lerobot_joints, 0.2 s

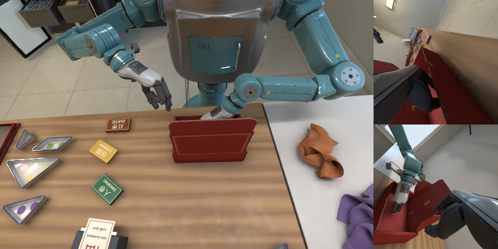R joints 71 63 -41 131 83 -54 -3, 486 -146 208, 33 26 -91, 41 83 38, 20, tips 15 22 124, 15 71 125, 6 43 74. L joints 76 31 -80 119 45 -61 2, 475 4 17, 35 6 -93, -18 98 0, 7, tips 14 -31 123, 15 -64 124, 7 -43 72. Torso joints 186. Base. Camera 808 -10 633, -52 -11 -84, -10 99 -7
{"right_j1.pos": 71.2, "right_j2.pos": 63.1, "right_j3.pos": -41.4, "right_j4.pos": 130.7, "right_j5.pos": 83.2, "right_j6.pos": -53.6, "right_j7.pos": -2.9, "right_grip.pos": 21, "right_thumb_x.pos": 14.8, "right_thumb_y.pos": 22.3, "right_thumb_z.pos": 124.3, "right_index_x.pos": 15.1, "right_index_y.pos": 71.0, "right_index_z.pos": 125.1, "right_middle_x.pos": 5.8, "right_middle_y.pos": 43.3, "right_middle_z.pos": 73.9, "left_j1.pos": 76.5, "left_j2.pos": 31.0, "left_j3.pos": -80.1, "left_j4.pos": 119.1, "left_j5.pos": 44.6, "left_j6.pos": -61.2, "left_j7.pos": 2.3, "left_grip.pos": 8, "left_thumb_x.pos": 14.1, "left_thumb_y.pos": -31.4, "left_thumb_z.pos": 123.0, "left_index_x.pos": 15.2, "left_index_y.pos": -64.0, "left_index_z.pos": 123.9, "left_middle_x.pos": 6.6, "left_middle_y.pos": -43.3, "left_middle_z.pos": 71.8, "t1.pos": 185.9, "forward.pos": 0.0, "left.pos": 0.0, "turn_left.pos": 0.0}

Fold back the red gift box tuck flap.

{"right_j1.pos": 85.0, "right_j2.pos": 51.1, "right_j3.pos": -45.6, "right_j4.pos": 129.6, "right_j5.pos": 70.0, "right_j6.pos": -72.6, "right_j7.pos": 25.7, "right_grip.pos": 21, "right_thumb_x.pos": 15.0, "right_thumb_y.pos": 22.7, "right_thumb_z.pos": 124.2, "right_index_x.pos": 15.0, "right_index_y.pos": 71.1, "right_index_z.pos": 125.1, "right_middle_x.pos": 5.7, "right_middle_y.pos": 43.3, "right_middle_z.pos": 74.0, "left_j1.pos": 75.9, "left_j2.pos": 31.0, "left_j3.pos": -80.9, "left_j4.pos": 118.0, "left_j5.pos": 44.9, "left_j6.pos": -61.1, "left_j7.pos": 1.6, "left_grip.pos": 12, "left_thumb_x.pos": 15.1, "left_thumb_y.pos": -27.9, "left_thumb_z.pos": 124.0, "left_index_x.pos": 15.2, "left_index_y.pos": -65.8, "left_index_z.pos": 125.1, "left_middle_x.pos": 6.4, "left_middle_y.pos": -43.7, "left_middle_z.pos": 72.2, "t1.pos": 185.2, "forward.pos": 0.0, "left.pos": 0.0, "turn_left.pos": 0.0}
